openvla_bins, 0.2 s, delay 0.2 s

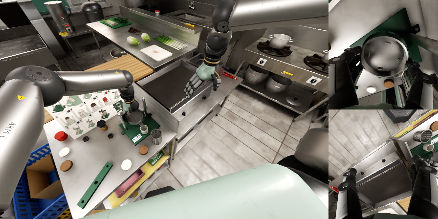R 184 -93 583, 0 63 78, -97 18 -15, 126, tips 0 -75 145, 23 74 147, 0 74 147, -23 74 147. L -195 43 778, -1 64 77, 99 -9 8, 107, tips 0 64 145, 23 -57 147, 0 -60 147, -23 -55 147. Base. Camera 726, 0 -63 -78

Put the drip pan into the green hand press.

128 128 128 128 128 128 255 128 128 128 128 128 128 128 128 128 128 128 128 128 128 127 128 128 128 249 128 131 128 128 123 128 128 124 128 128 122 128 128 128 128
